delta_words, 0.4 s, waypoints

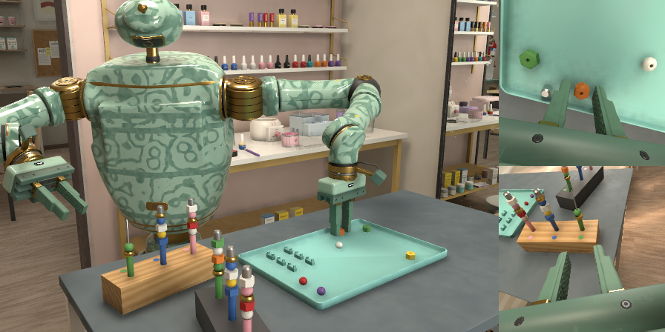R -320 267 810, 73 50 -46, -53 -1 -85, 30. L 202 390 1023, 0 100 1, -77 1 -63, 28. Base. Camera 410, 0 23 97, 100 1 0

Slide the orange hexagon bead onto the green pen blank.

R right 0 L left 1 down 2 tipaway 0 close 28 B500500500
